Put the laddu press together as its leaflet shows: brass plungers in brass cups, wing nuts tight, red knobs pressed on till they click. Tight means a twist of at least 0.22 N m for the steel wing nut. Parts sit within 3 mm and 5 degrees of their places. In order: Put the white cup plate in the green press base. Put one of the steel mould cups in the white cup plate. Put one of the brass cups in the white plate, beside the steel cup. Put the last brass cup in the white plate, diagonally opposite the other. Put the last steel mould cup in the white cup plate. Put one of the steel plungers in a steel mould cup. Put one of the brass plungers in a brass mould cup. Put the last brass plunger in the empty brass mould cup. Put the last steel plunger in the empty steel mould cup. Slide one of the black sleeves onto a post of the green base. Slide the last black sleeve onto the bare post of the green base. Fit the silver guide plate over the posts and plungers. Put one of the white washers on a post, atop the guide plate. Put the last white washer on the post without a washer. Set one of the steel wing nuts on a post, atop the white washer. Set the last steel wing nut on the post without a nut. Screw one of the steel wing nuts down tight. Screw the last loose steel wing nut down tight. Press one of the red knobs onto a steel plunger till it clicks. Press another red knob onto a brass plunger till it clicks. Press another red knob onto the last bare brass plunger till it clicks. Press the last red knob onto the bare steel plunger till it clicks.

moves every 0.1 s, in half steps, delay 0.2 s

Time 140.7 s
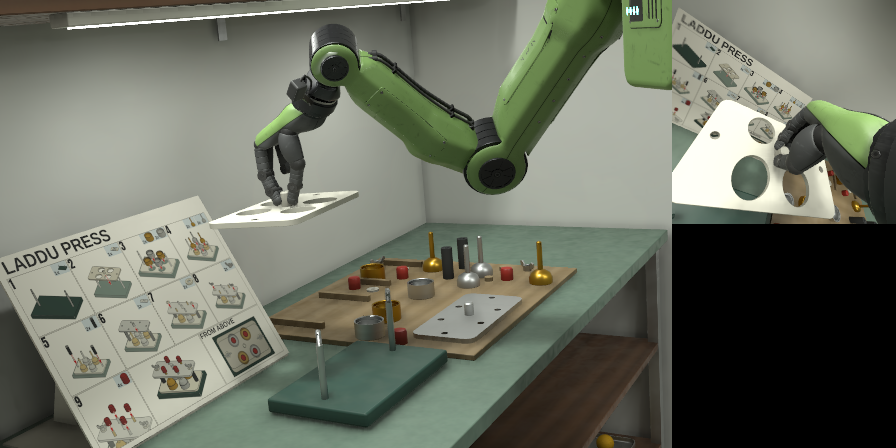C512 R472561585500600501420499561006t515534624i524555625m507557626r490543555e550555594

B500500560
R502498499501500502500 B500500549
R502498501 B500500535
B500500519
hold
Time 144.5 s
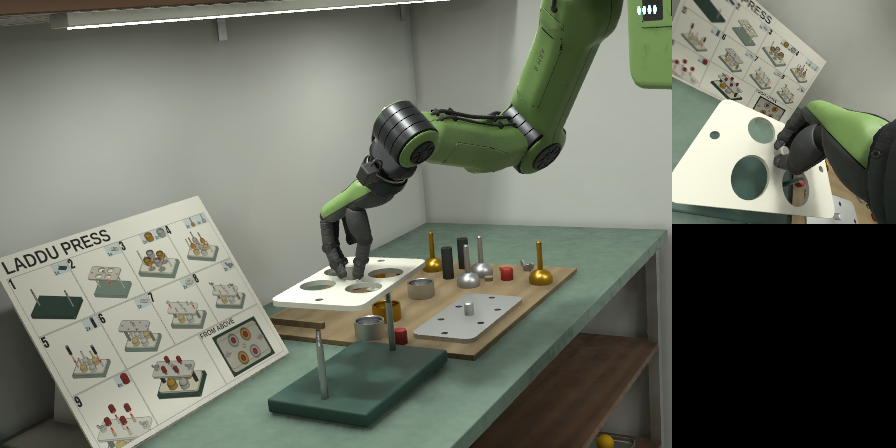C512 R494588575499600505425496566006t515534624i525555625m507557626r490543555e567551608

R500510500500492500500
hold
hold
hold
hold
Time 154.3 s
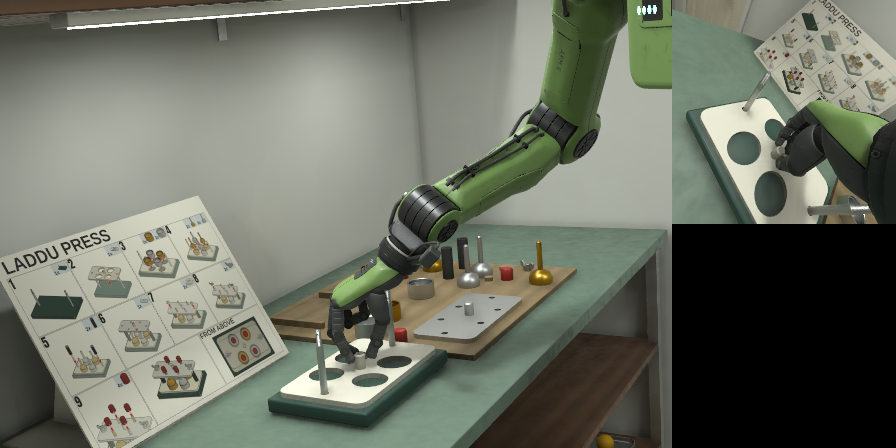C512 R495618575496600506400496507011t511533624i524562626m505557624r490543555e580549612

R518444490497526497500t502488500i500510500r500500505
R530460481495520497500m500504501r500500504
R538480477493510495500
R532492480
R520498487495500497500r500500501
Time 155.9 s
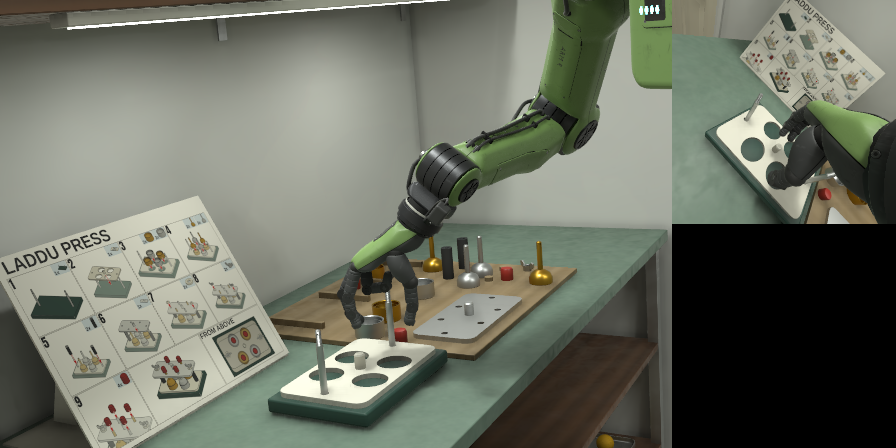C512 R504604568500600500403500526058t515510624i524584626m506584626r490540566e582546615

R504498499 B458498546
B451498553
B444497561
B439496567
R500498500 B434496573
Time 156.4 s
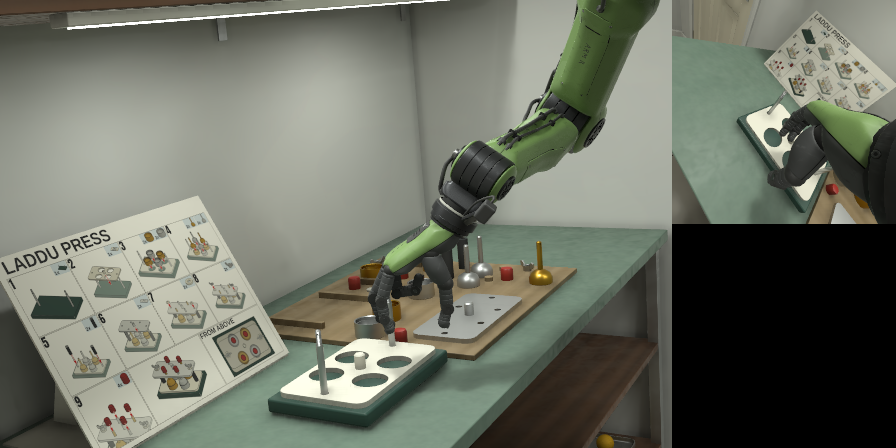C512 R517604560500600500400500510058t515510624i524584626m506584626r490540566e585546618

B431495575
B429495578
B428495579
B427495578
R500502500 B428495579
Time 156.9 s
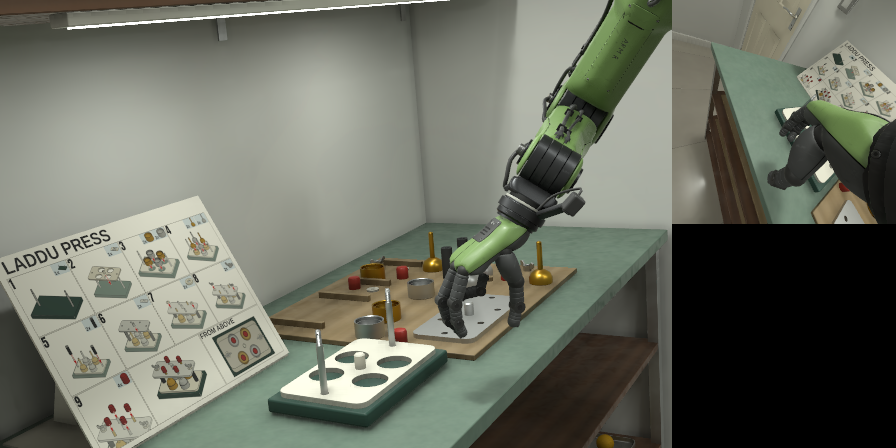C512 R540604551500600500402500482058t515510624i524584626m506584626r490540566e590547625

B430495577
B434495573
B438495568
B443496562
B449497553
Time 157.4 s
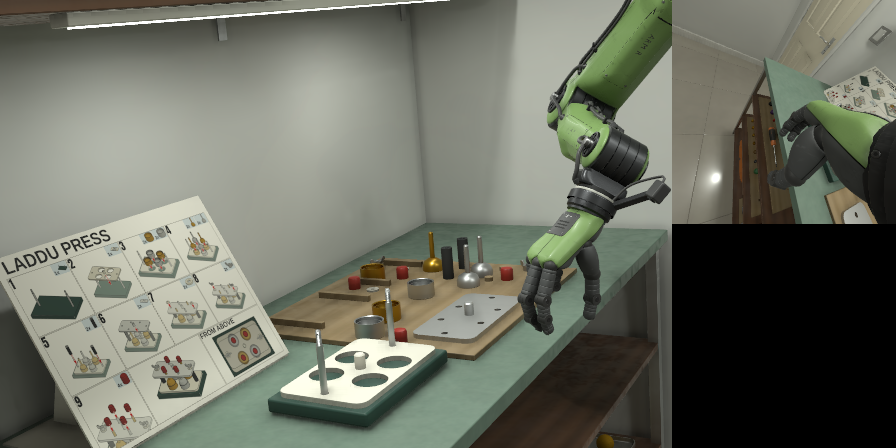C512 R566604549500600500411500455058t515510624i524584626m506584626r490540566e593547634

R499500502 B456497545
B464498539
B472498530
B481499519
B490499510
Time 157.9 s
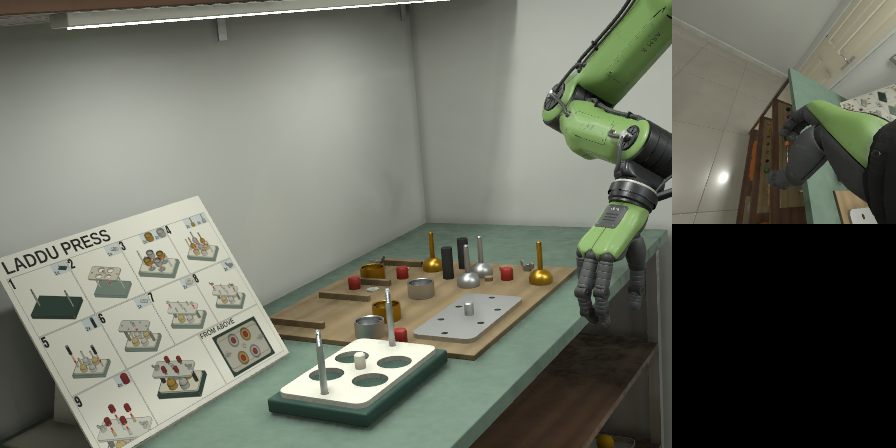C512 R582604553500600500420500440058t515510624i524584626m506584626r490540566e593546641

R498502499 B497499501
B500499493
B501499482
B501499470
B500499459
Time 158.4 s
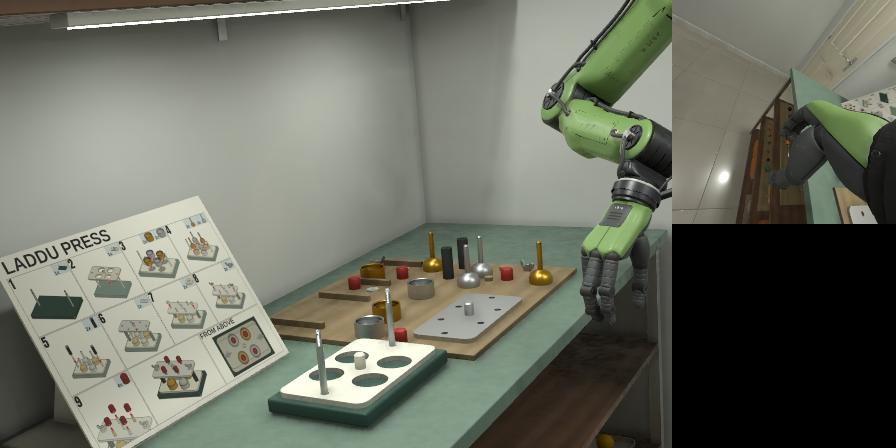C512 R584604555500600500421500439058t515510624i524584626m506584626r490540566e593546644

R499498504 B500499450
B500499441
B500499433
R500500500 B499499427
B499499423
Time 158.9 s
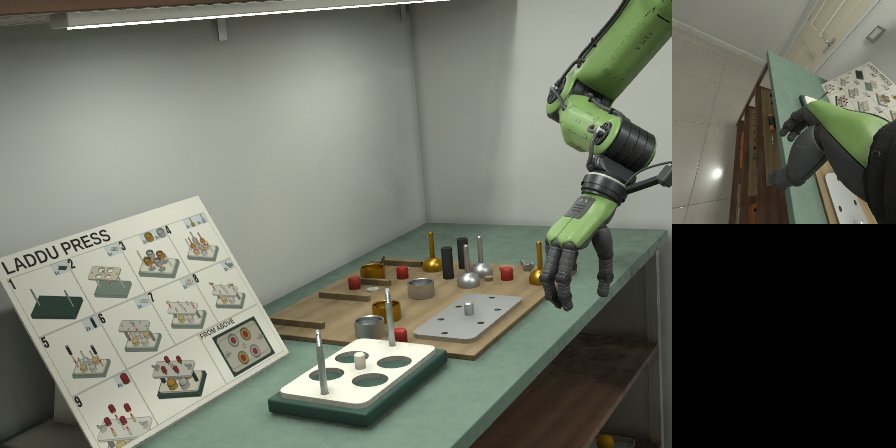C512 R575604572500600500412500452058t515510624i524584626m506584626r490540566e599546658

B500499419
R502500501500502500500 B500499417
R500500500 B499499418
B499499419
B499499422
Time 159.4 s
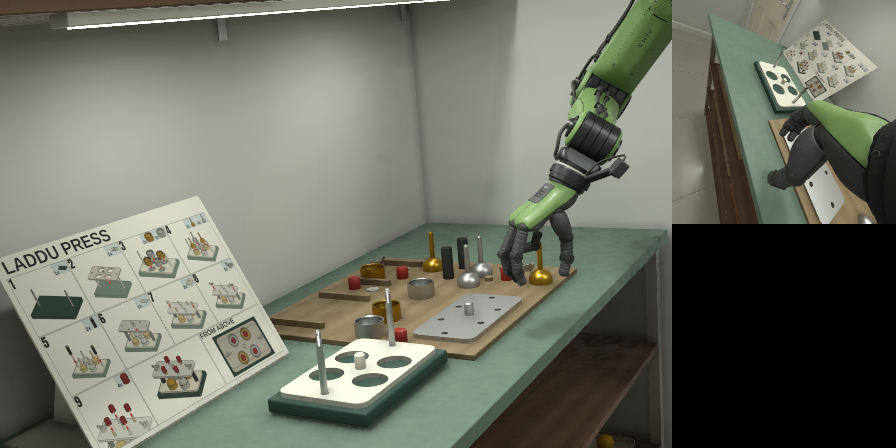C512 R568604609500600500402500482058t515510624i524584626m506584626r490540566e615546681

B499499426
B499499433
R500500498 B499499439
B499499448
B499499457
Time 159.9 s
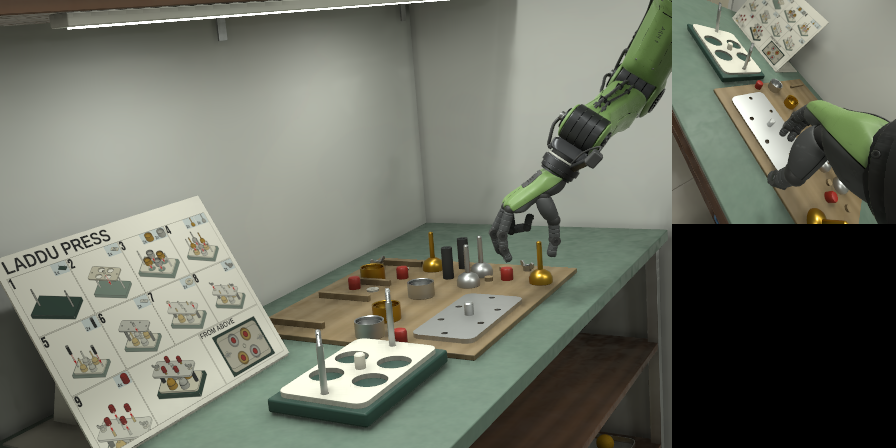C512 R570604641500600500400500509058t515510624i524584626m506584626r490540566e636546699

R500500498 B500499468
B500499479
R497500496 B499499490
R497498496500498500500
hold
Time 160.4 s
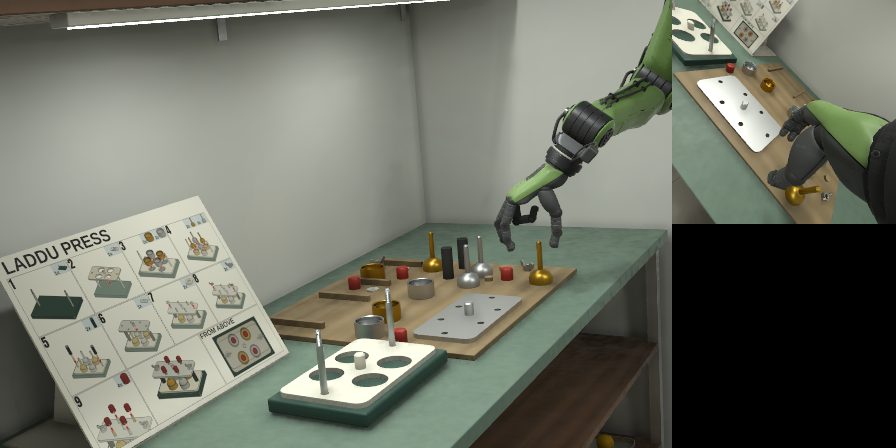C512 R574604655500600500402500522058t515510624i524584626m506584626r490540566e649546705

hold
hold
hold
R500492498500504500500 B500500500
R500484498500508500500
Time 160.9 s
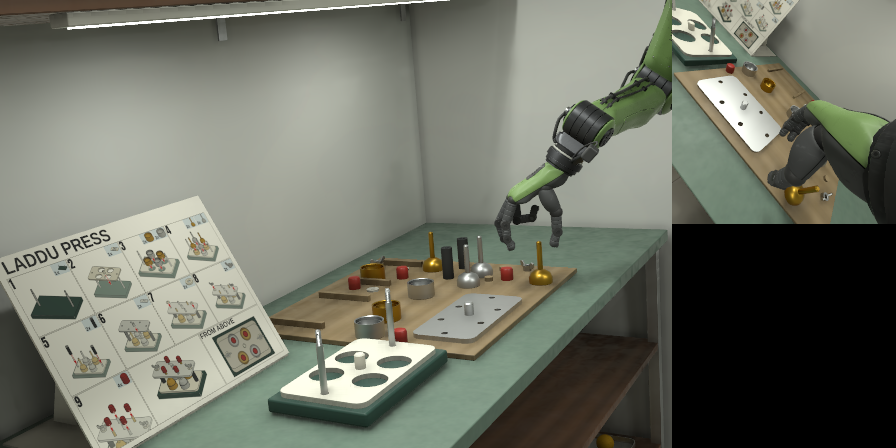C512 R575604655500600500402500521058t515510624i524584626m506584626r490540566e649546705

R494478501500516500500
R487478504500524500500
R471480511500536500500
R456484516500544500500
R441490522500550500500
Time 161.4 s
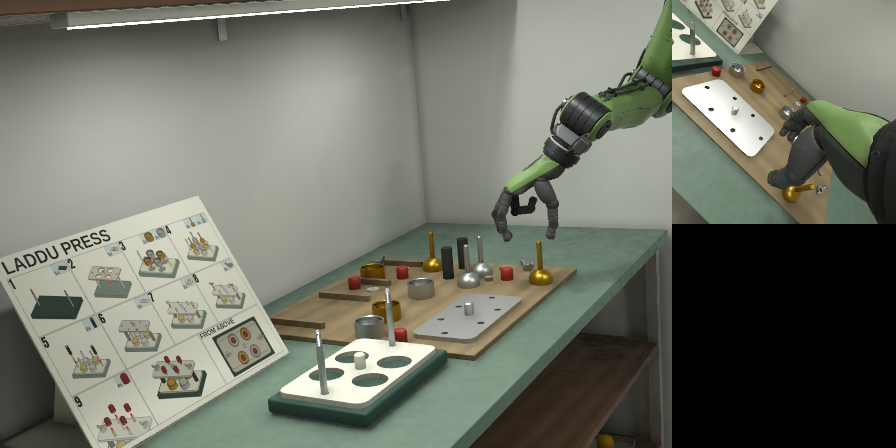C512 R573599656500600500406500535058t515510624i524584626m506584626r490540566e647547704

R429494526500552500500
R414494533502554500500
R403496539502552500500
R394500542502542500500
R388504547500530502500
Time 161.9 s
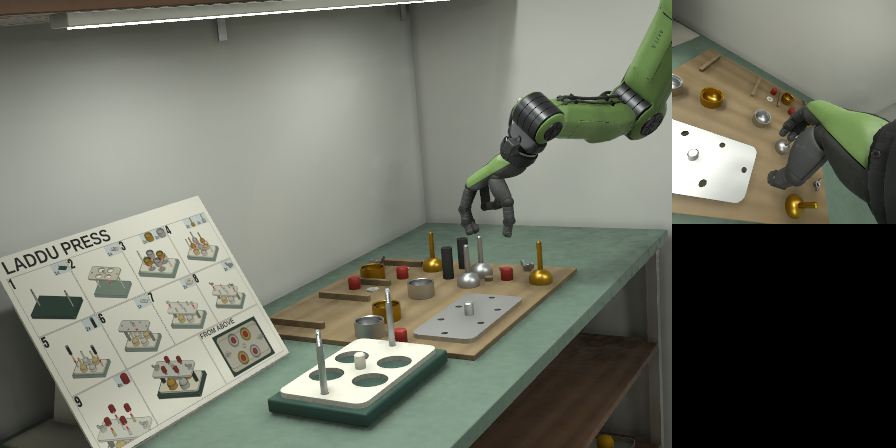C512 R554597662500600500432500573058t515510624i524584626m506584626r490540566e633555692

R396512544500512502500
R413522539500496502500
R442536528500484502500
R468544517502478502500
R489538510502480502500
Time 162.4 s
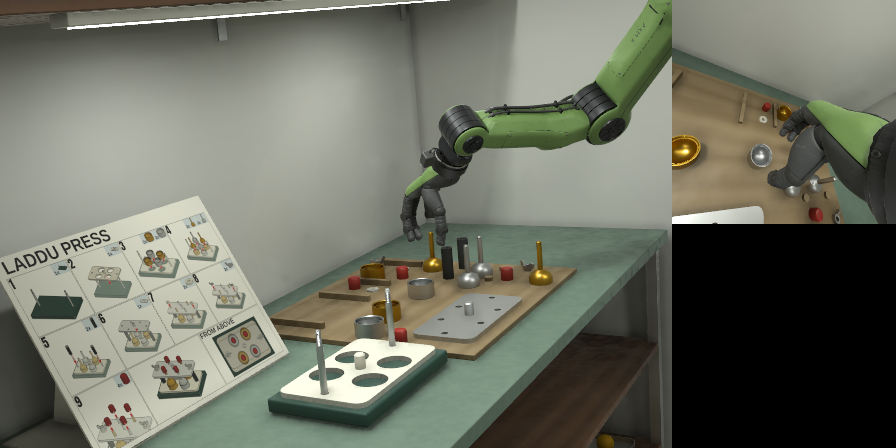C512 R529602672500600499444501583058t515510624i524584626m506584626r490540566e613554680

R499526504500486502500
R502514502500492502500
hold
hold
hold
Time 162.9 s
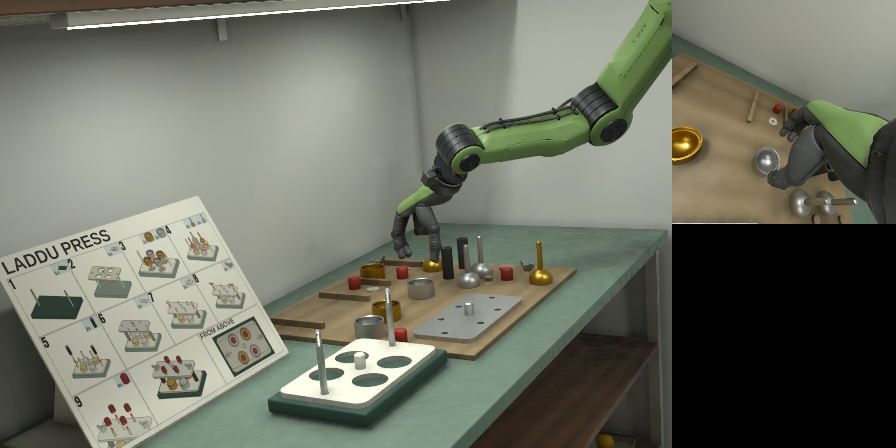C512 R526609674500600500434500575058t515510624i524584626m506584626r490540566e613554679

hold
R500506500500498500500
R498514500500494500500
R498530502500488500500
R496544503500482500500
R498550502500480500500
R500548500500480500500
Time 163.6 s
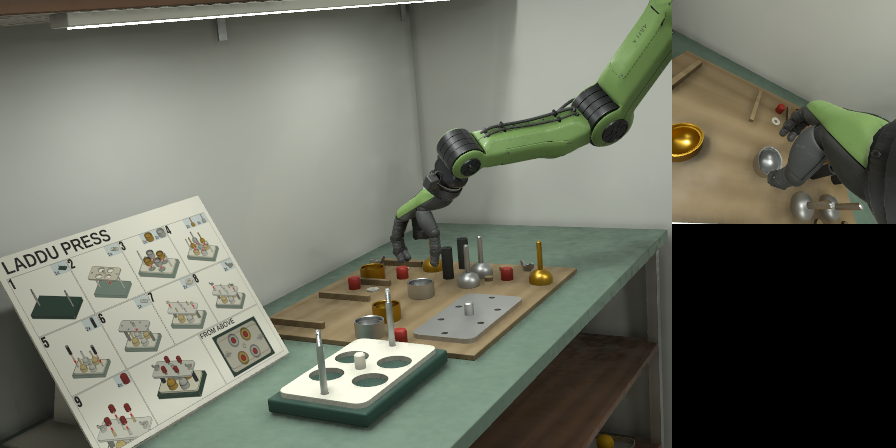C512 R526612674500600500431500572058t515510624i524584626m506584626r490540566e614555679

R502536500500486500500
R502522500500492500500
R500508500500496500500
hold
R500500500
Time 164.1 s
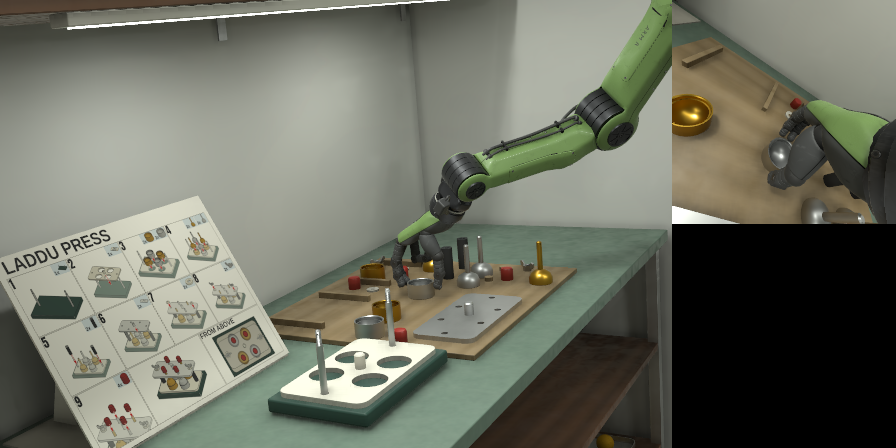C512 R526623674500600500421500562058t515510624i524584626m506584626r490540566e615556678

hold
Rt500505500i500496500m500496500
Ri500495500m500495500
Rt500505500i500495500m500495500
Rt500504500i500495500m500494500
Rt500504500i500495500m500494500
Rt500504500i500494500m500494500
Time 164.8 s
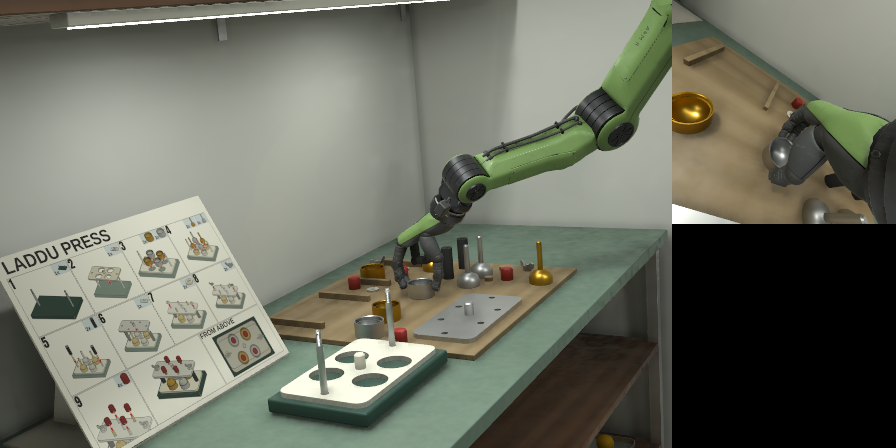C512 R526623674500600500421500561049t515515624i524579626m506579626r490540566e615556678

Rt500502500i500498500m500498499
Rt500510499i499496499m500496498r500500498
Rt501517497i499493498m500493497r500500497
Rt501518497m500492498r500500497
R500496500t501519497i499491499m500491498r500500497
R498488500500504500500t501518497r500500497
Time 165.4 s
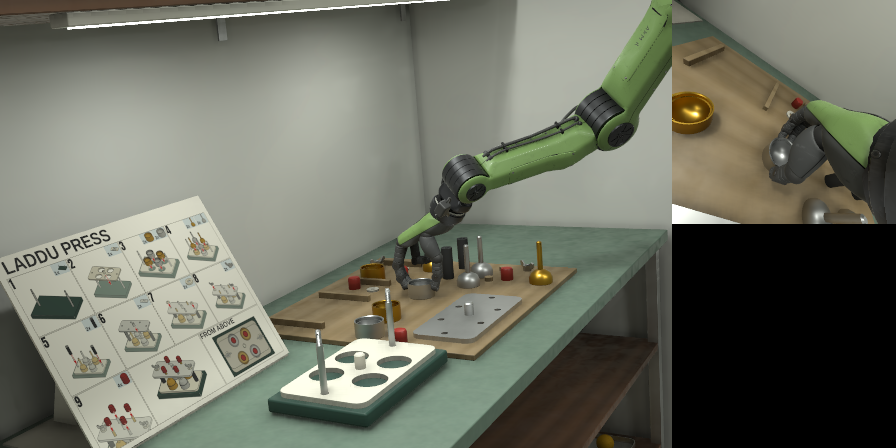C512 R526623674500600500421500561043t515517624i524574625m506575625r490540564e615556677

R496476501500508500500r500500497
R496454499500516500500i499491498r500500497
R498432498500526500500
R494408499500536500500r500501497
R486392498500540500500
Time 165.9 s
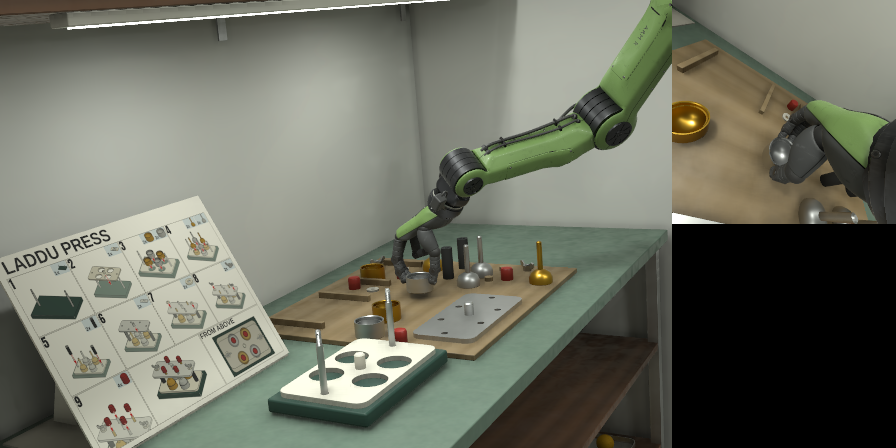C512 R525620674500600500423500564042t515517624i524574626m506575625r490540560e615556678

R467386497500532500500
R447390499500518500500r500501499
R419412499500494500500
R398438499500474498500
R388464499500462500500
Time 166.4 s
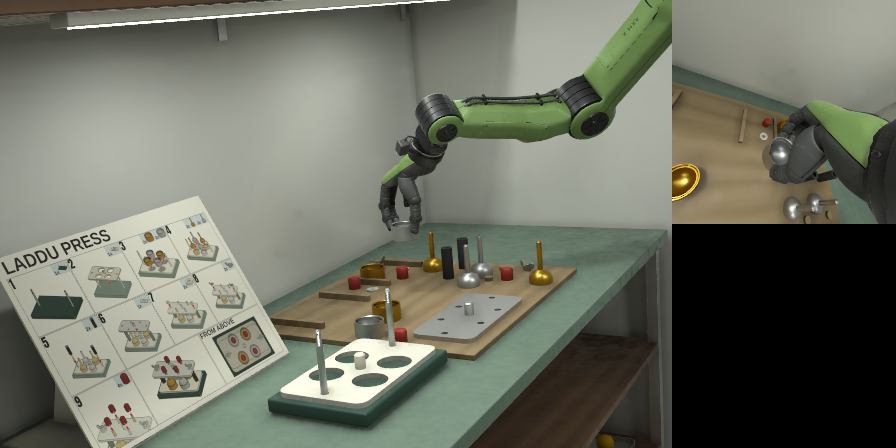C512 R518592674500600500446500584042t515517624i524574625m506575625r490541556e603549677

R390480498500458502500
R413492499500464502500
R437494498500474502500
R463498498500482502500
R480498499500488502500
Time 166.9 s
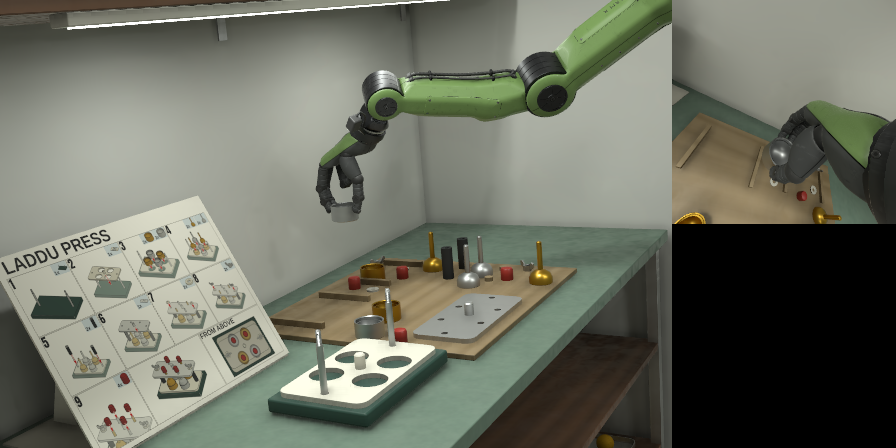C512 R492583674501600500424501565042t515517624i524574625m506575625r490542556e585535665

R492500499
hold
hold
hold
B500500503
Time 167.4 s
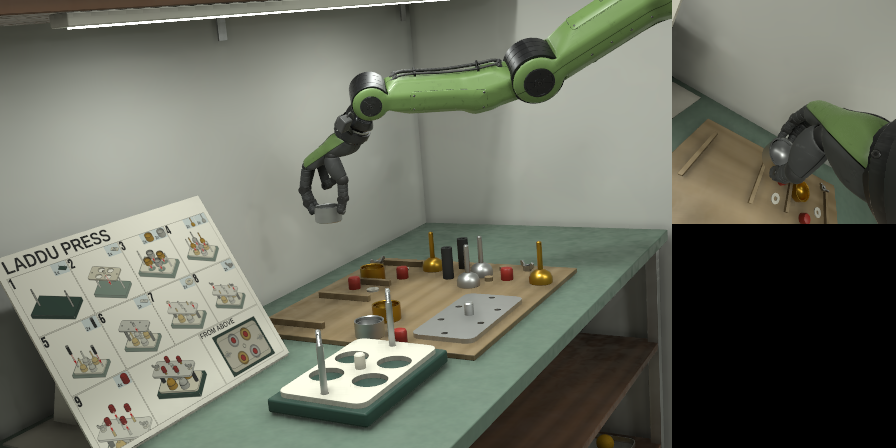C512 R486583674501600500418501558042t515517624i524574625m506575625r490542556e581530662

B500500514
B500500529
R501496494 B500500545
R501496492 B500500556
R501498494 B500500566
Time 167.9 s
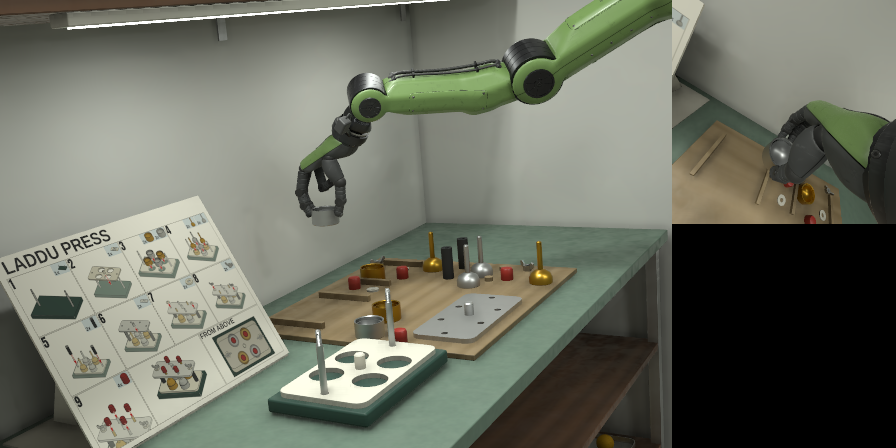C512 R484583667500600500416500555042t515517624i524574625m506575625r490542556e579530657

R502498498 B500500571
B500500574
B500500573
B500500569
B501500561
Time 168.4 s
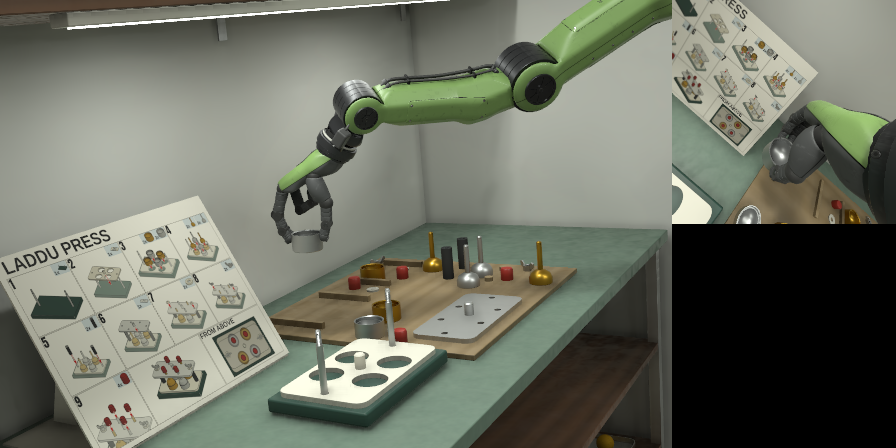C512 R478583616500600500406500533042t515517624i524574625m506575625r490542556e572531630

B501500550
B500500536
B500500522
R501496504
R498498506
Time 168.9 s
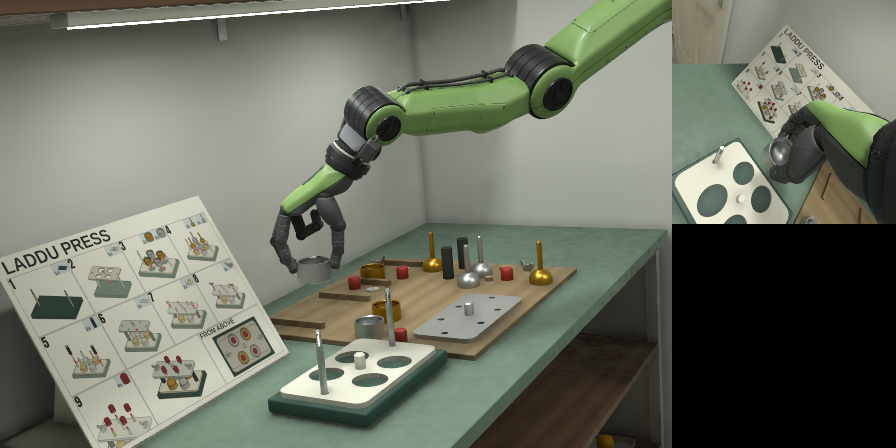C512 R482583573500600500401500513042t515517624i524574625m506575625r490542556e571531607

hold
hold
hold
hold
R502500501
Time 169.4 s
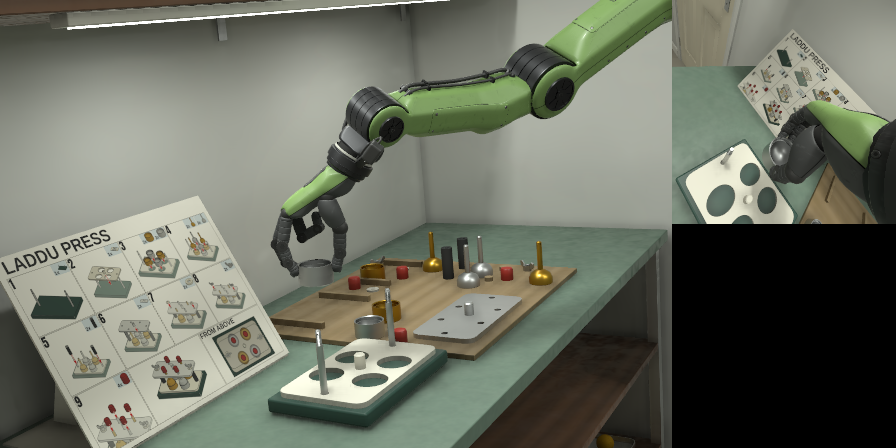C512 R482583571500600500401500512042t515517624i524574625m506575625r490542556e571530605

R502508501e500510500
R502524501t502518496r500501500e500526500
R500538500e500538500
R500548500e501542498
R500548500e501542498
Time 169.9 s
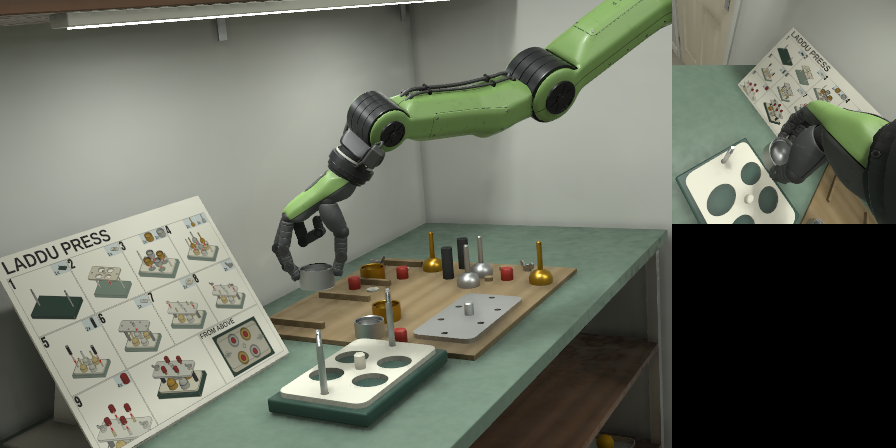C512 R482586571500600500401500512042t515517624i524574625m506575625r490542556e571533605

R501542498e501540498
R501538498e500542500
R500538500e500544500
R500542500e500544500
R500544500e500544500
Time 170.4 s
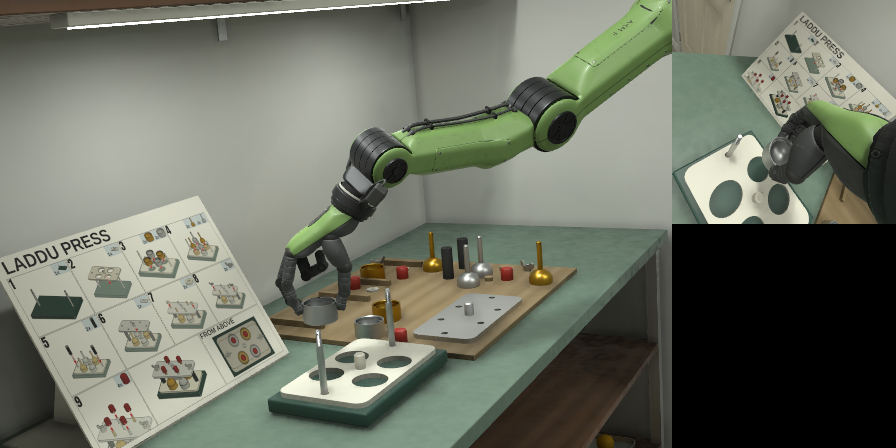C512 R482598571500600500401500512042t516517624i524574625m506575625r490543556e571544605

R501542498e500544500
R502540501e500546500
R502532501e499544502
R500522500e499534502
hold
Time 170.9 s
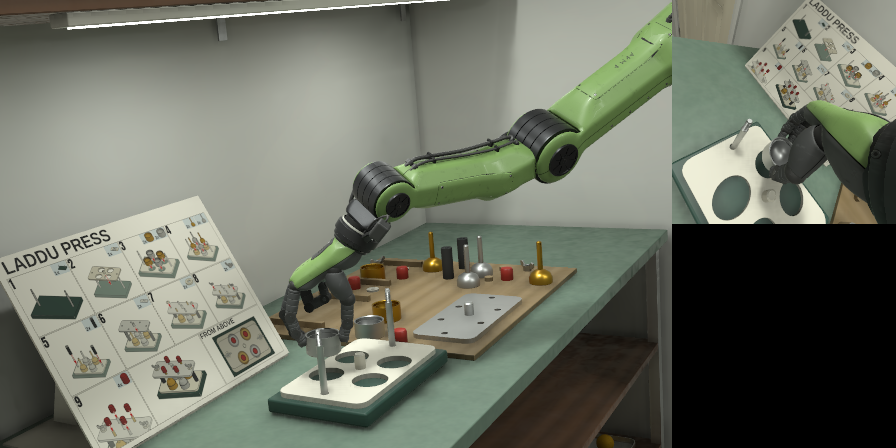C512 R482610571500600500401500512042t516517624i524574625m506575625r490543556e571556605

hold
R502496501
hold
hold
R500492500
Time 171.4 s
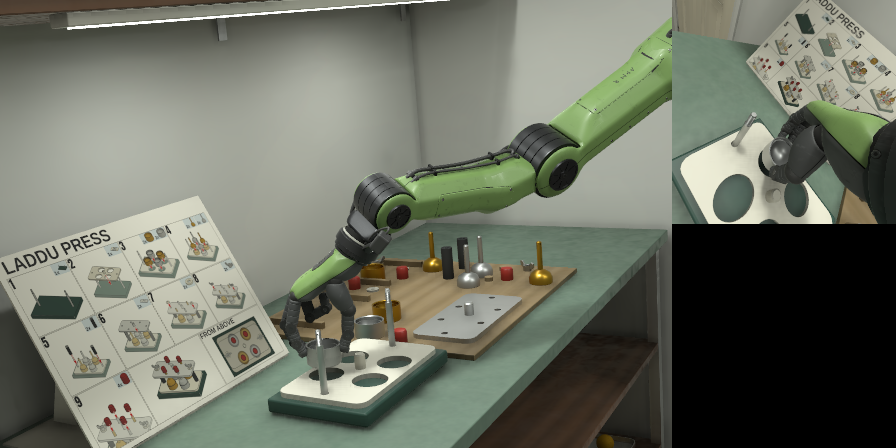C512 R482613571500600500401500512042t516517624i524574625m506575625r490543556e571560605

R502488501500502500500
R503494503
R502506505
R501512504
R502512501500498500500
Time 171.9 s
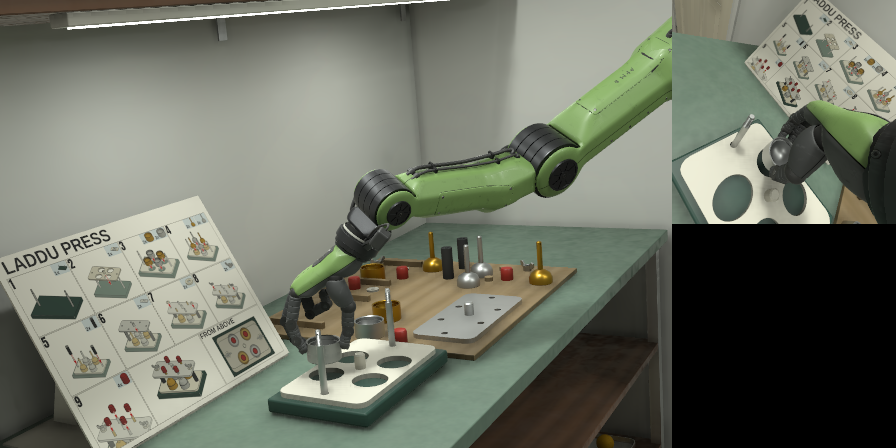C512 R482612571500600500401500513042t516517624i524574625m506575625r490543556e571560606

hold
hold
hold
hold
R500498500
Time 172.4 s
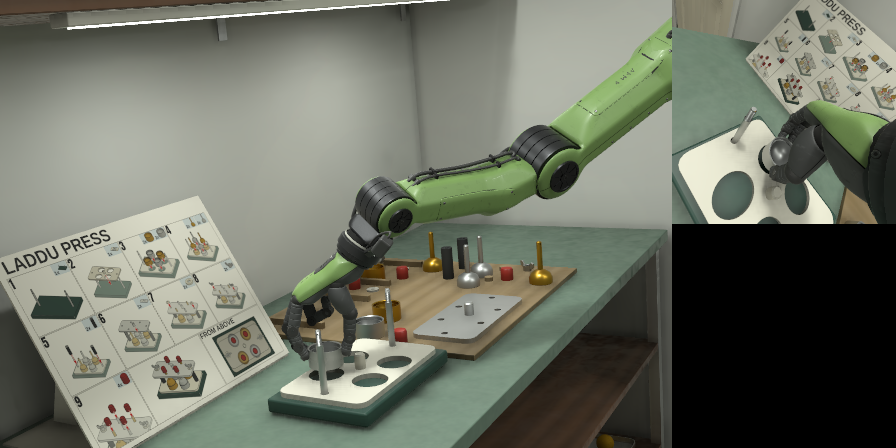C512 R482614572500600500401500512042t516517624i524574625m506575625r490543556e572561606

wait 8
R501502498499502497500
R501506498499502496500
R499508497499500496500
R498508499
R500506500
R502506501t500518496
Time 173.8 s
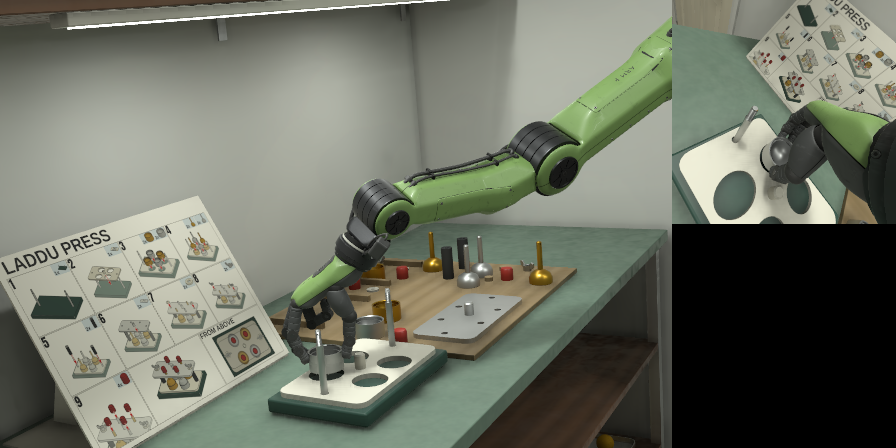C512 R482616571503600500401503513042t516517624i524574625m506575625r490543556e571559604

R502508501500498500500
R500508500
R500508500
R500508500500498500500
R500508500
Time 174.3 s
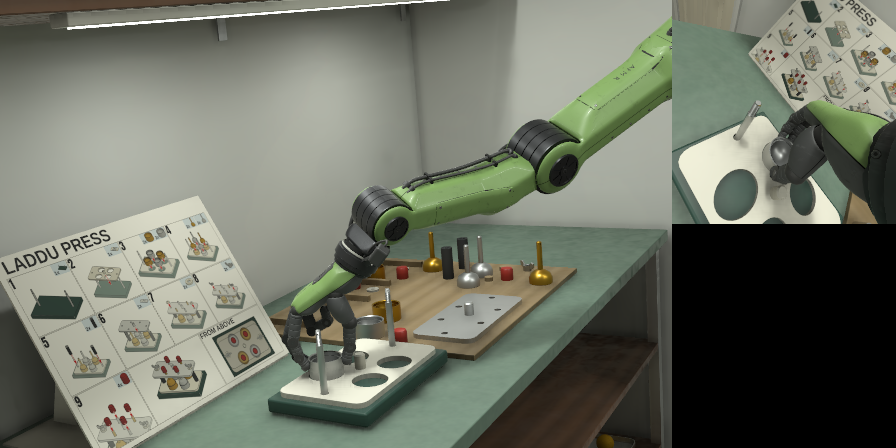C512 R482618571503600500401503512042t515517624i524574625m506575625r490543556e571558603

R501504498
hold
hold
Rt501514498i499494499m500494499
R500500500t500505500i500498500m500498500
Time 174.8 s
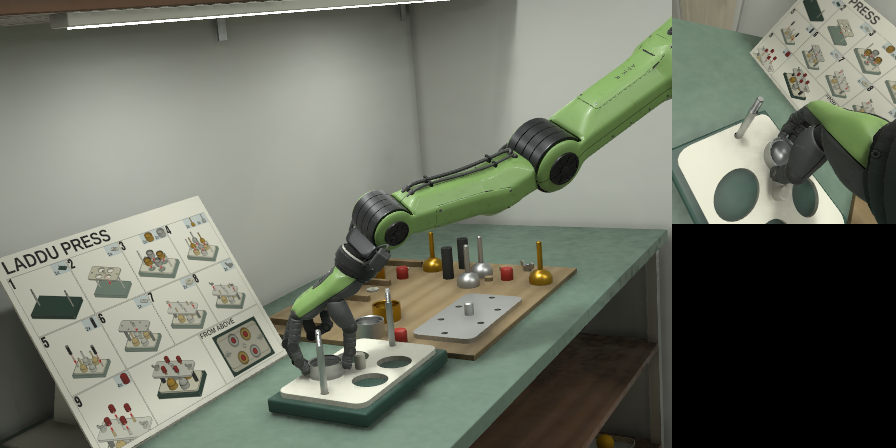C512 R482620571503600499401503511042t515517624i524574625m506575625r490543556e571558602

R500496500t500499500i500501500m500501500
R500492500t500498500i500502500m500502500
R500484500500502500500t500497500i500503500m500503500
R502472501500506500500t500496500i500504500m500504500
R508456503500510500500t500495500i500506500m500506500r500498504
R515448505500512500500t500497500r500497506
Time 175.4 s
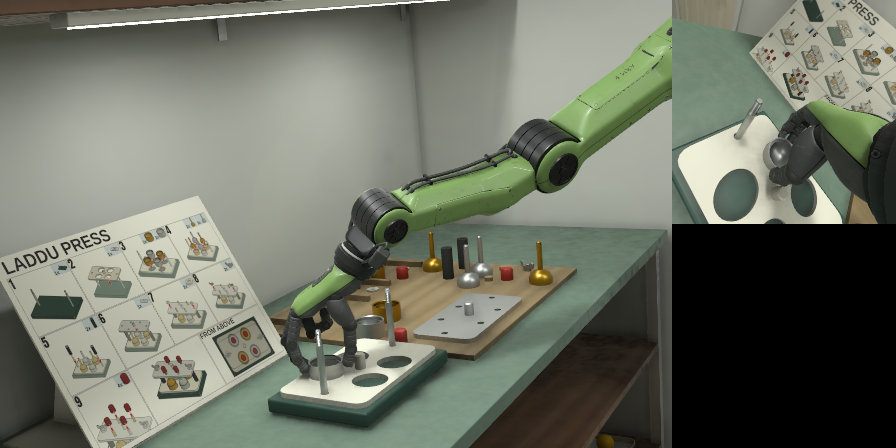C512 R482618571503600500401503512048t514514624i524577625m506578626r490543556e571558603

R526460511501514503500r500498507
R535476516501516503500t501500500r500499505
R533490515501512503500r500500504
R524496510501506503500
hold
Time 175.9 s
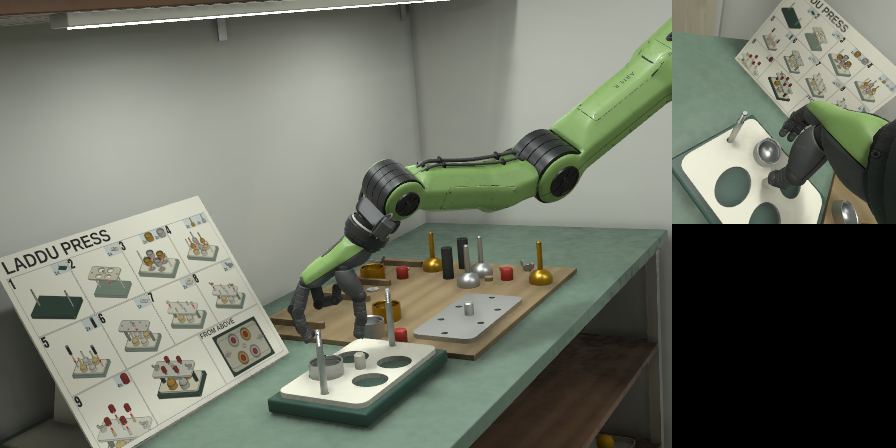C512 R487608574501600500403501523057t515510624i524582625m506583626r490540564e573564610

hold
R501500498i499501500
hold
B500500499
B500500491
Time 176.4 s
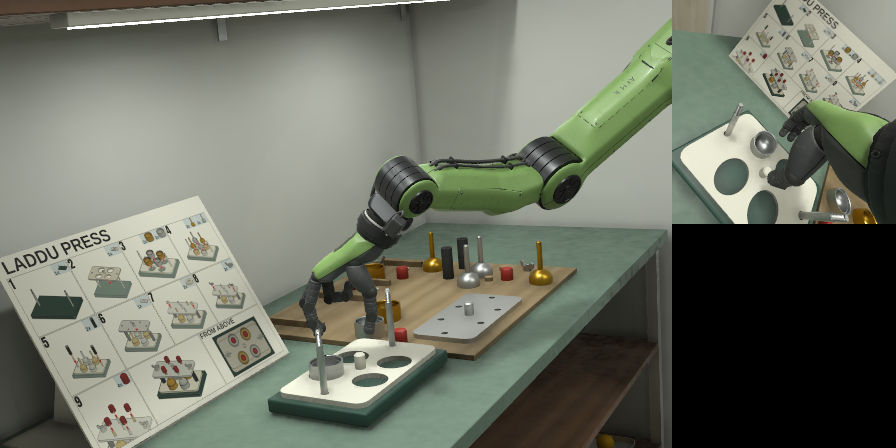C512 R490608575500600500403500526058t515510624i524583625m506584626r490540566e574567613

B500500475
R499500504500502500500 B500500457
B500500443
R499500504 B500500434
B500500431
